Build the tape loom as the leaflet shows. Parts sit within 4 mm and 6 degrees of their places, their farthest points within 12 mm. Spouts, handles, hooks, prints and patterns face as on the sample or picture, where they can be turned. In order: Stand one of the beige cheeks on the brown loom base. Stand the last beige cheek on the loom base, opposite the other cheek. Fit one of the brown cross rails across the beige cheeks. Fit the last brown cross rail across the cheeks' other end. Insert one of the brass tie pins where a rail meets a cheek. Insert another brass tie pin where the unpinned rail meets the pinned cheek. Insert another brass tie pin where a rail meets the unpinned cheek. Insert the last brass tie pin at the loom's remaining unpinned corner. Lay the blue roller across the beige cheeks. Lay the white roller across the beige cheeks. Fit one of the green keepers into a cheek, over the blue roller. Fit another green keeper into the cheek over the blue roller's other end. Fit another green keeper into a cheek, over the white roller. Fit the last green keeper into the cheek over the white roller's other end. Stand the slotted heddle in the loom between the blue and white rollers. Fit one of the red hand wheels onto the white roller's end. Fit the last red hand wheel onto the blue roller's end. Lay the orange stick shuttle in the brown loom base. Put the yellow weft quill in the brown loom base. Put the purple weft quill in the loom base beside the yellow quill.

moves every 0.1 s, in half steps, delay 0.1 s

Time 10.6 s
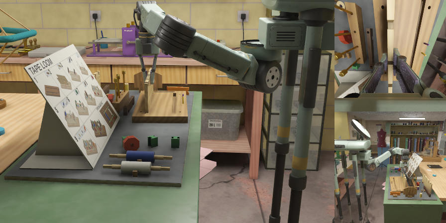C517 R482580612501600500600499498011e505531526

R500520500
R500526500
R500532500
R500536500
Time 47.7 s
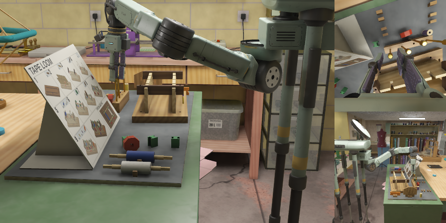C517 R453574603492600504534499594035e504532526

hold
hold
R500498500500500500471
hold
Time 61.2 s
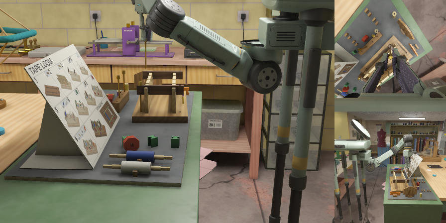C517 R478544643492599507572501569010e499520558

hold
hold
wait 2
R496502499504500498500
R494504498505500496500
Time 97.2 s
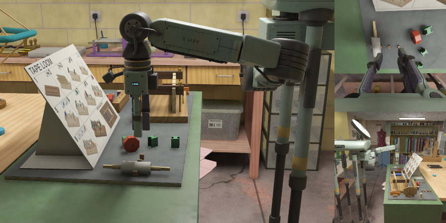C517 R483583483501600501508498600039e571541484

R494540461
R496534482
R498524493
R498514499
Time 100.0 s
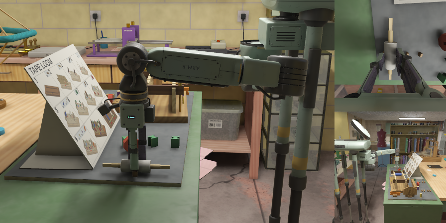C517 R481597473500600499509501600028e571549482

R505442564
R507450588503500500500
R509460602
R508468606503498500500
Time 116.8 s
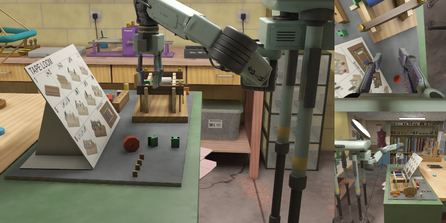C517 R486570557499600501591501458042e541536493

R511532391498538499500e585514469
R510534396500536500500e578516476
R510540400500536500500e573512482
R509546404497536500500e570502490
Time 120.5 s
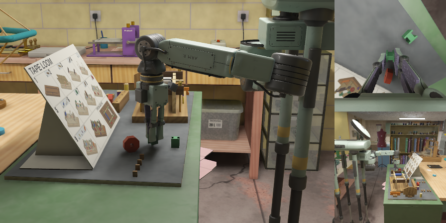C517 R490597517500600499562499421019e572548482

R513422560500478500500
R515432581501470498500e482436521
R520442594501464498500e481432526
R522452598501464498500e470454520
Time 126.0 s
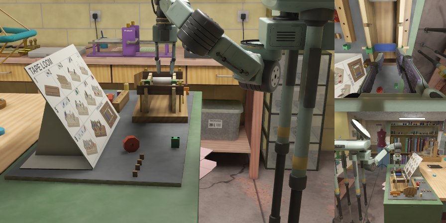C517 R496565593500600498600500496032e521527511

R394502496493508502500
R394506496492508501500
R395512497493508502500
R396520495493508502500
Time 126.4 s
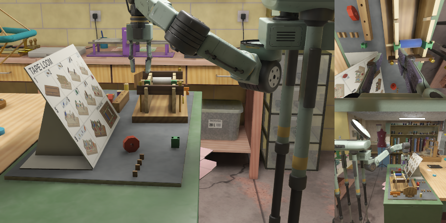C517 R474565593500600494600499490042e512528518

R401534496492508504500
R407548498492508504500
R424564498493508502500
R442574497495508504500
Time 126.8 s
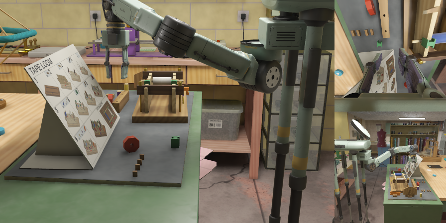C517 R453571592499599489599499485042e504531527

R461576499495506504500
R480568500
R492556501
R496540499
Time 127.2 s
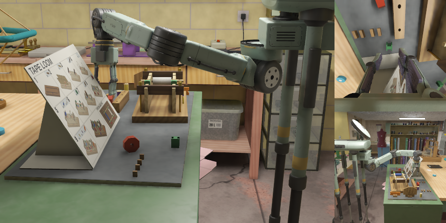C517 R444586591498599485598499481042e500538529

R498524499
R500514500
hold
hold
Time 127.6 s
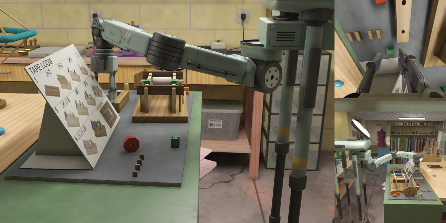C517 R444592591497599485598500481042e499541528

hold
R500510500
R500520500
R500528500
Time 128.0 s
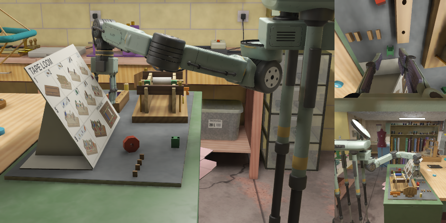C517 R444594591497599485598500481042e499542528

R500530500
R500526500
R500518500
hold
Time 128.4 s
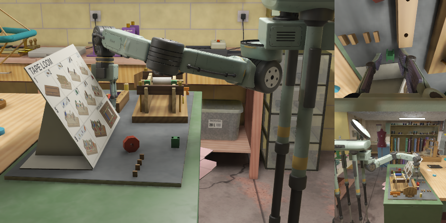C517 R444599591497599485598500481042e499544528

hold
R500500500500500500468
hold
hold
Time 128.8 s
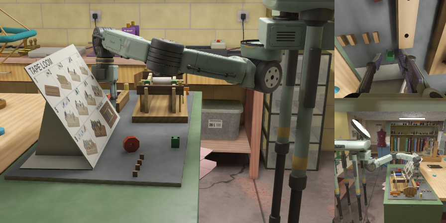C517 R444600591497599485598500481039e499545527

hold
hold
hold
hold
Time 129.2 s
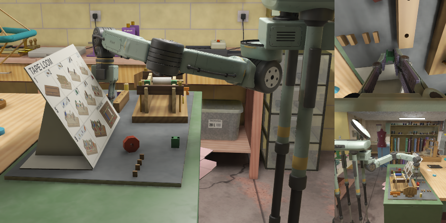C517 R444600591497599485598500481020e499545528

hold
hold
hold
R500498500
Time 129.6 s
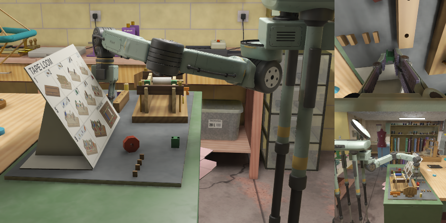C517 R444600591497599485598500481019e499545528

R500486500
R503468502
R512442511500498500500
R522422524500496500500
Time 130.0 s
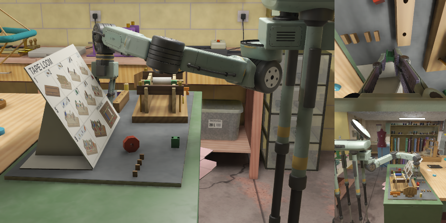C517 R444595592497599485598500481019e499543528

R541420543500494500500
R557426557500492500500
R568436566498490499500
R572442571500490497500
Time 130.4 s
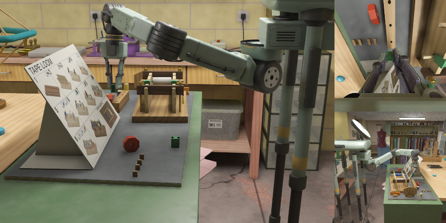C517 R454579601497599485599501486019e500534532

R571448573501490498500
R571452573501490498500
R574458575500490500500
R572464571500490500500
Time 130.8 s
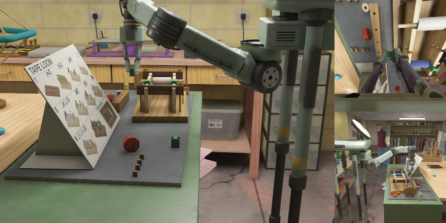C517 R469568617499599485600500493019e500526541

R563478562500492500500
R552494551
R532516534501498498500
R515528516
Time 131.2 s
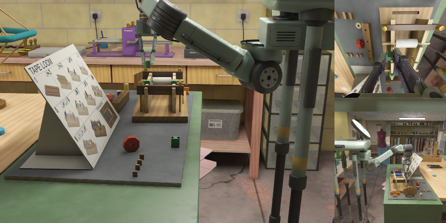C517 R482565629499599484600501497019e500521551

R504524505
R500514500
hold
hold
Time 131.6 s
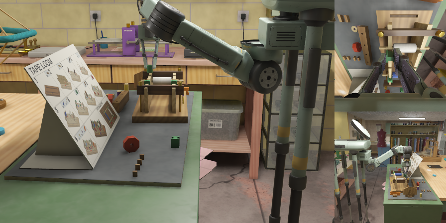C517 R483569630500599485600500498019e499522552

R500500500
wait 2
R498504499
R498510499
R500512500
R500512500
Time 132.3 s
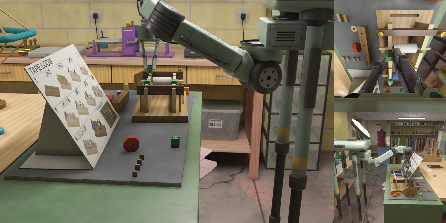C517 R483570630500599485600500498019e498523551

R500512500
R500514500
R500516500
R500516500
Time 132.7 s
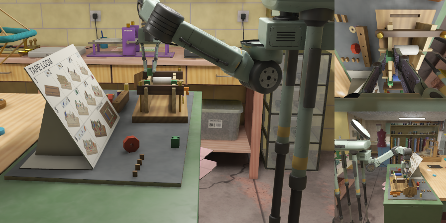C517 R483572630500599485600500498019e498524551

R500522500
R500526500
R500526500
R500524500
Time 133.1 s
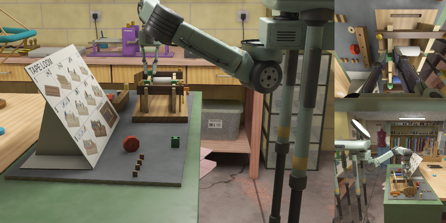C517 R483575630499599485600501498019e497525551

hold
hold
R500508500
R500502500500500500513
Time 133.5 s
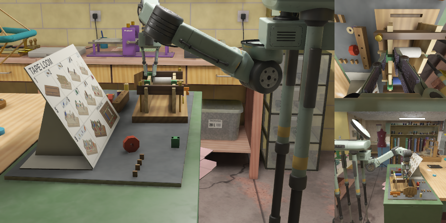C517 R483576630499599485600500498019e497525551

R500500500
hold
hold
R500498500
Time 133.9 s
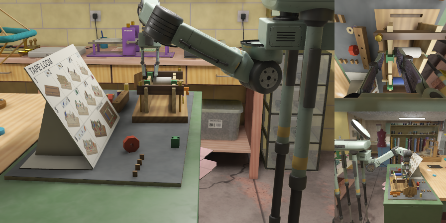C517 R483576630499599485600501498032e497525551

R500488500
R500472500
R502454494500498500500
R504446481500496500500
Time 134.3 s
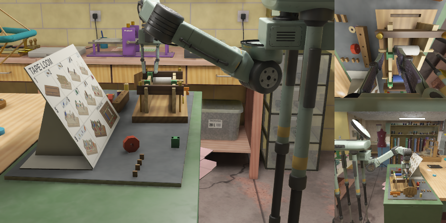C517 R483572630499599485600501498032e498524551

R509452452502488501500
R515464426502478501500
R518482412502470501500e524514418
R519496407502466501510e523528412
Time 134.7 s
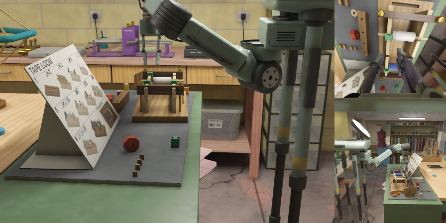C517 R485563619500599486600502510032e503520543

R518506406503464502500
R519510404502462501500
R519512404502462501500
R518514406502462501500
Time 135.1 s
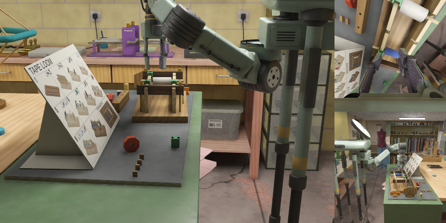C517 R489564599501599489593503536042e511524523

R518516409502464501500
R520516406502462501500
R519514407503462502500
R519514404503462502500
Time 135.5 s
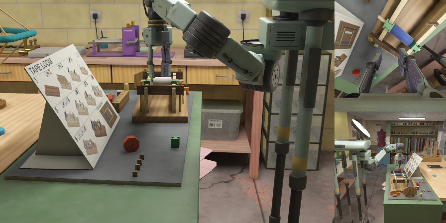C517 R493567579502600492580503560042e525528506

R518514406502464501500
R518514406502464501500
R518514409502464501500e597512457
R519516407502464501500e608498468
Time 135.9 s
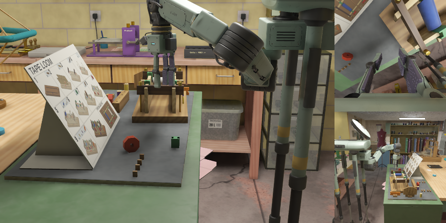C517 R497570559502600495561503579042e544534492

R518518409502464501500e602506474
R518520409503462502500
R518524409503462502500e596512484
R518528409500464503500e598498496
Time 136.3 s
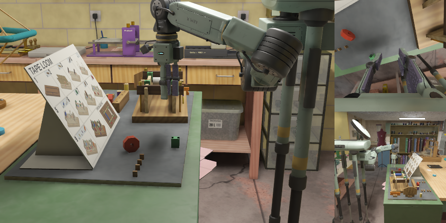C517 R501574539502600498537501593042e566536486

R517536413500466503500e586506499
R516544418502468501500
R513552432502474501500
R510554450500484503500
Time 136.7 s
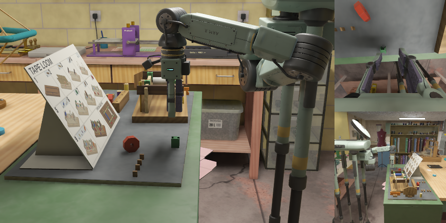C517 R505583521501600500513500599042e584539485

R505548474499494502500
R503538490
R500524497
R500514500
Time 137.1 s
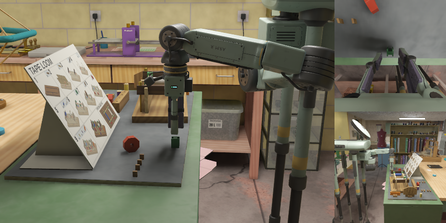C517 R506592516500600500508500600042e589545484

hold
hold
hold
hold
R500508500
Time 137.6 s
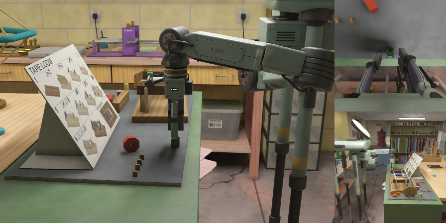C517 R506593516500600500508500600042e589546484

R501518498
R501526498
R500528500
R500524500
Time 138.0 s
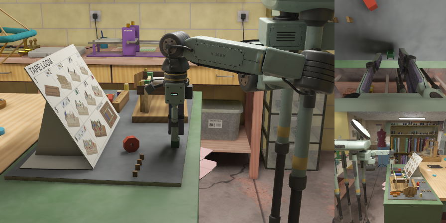C517 R506597516500600500508500600042e590547484

R500514500
R500506500
R500502500
R500500500500498500468
